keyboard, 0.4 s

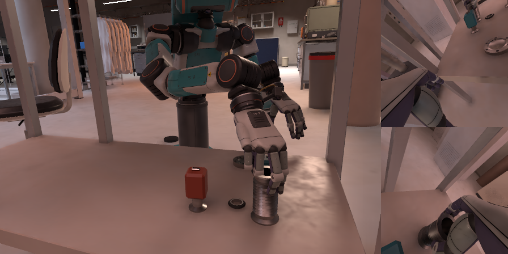R 135 244 464, 0 100 0, 22 0 -98, 49, tips 15 14 122, 24 78 123, 6 79 123, -9 31 76, -18 32 69. L 300 278 870, 0 100 0, -42 0 91, 93, tips 15 10 122, 21 -103 119, 4 -105 123, -13 -106 119, -28 -102 98. Camera 777, -1 27 96, 100 5 0

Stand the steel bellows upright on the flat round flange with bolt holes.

R> a18 r29 w12 q1 x15 index -1 -2 0 ring 0 -1 -3 little 1 0 -3
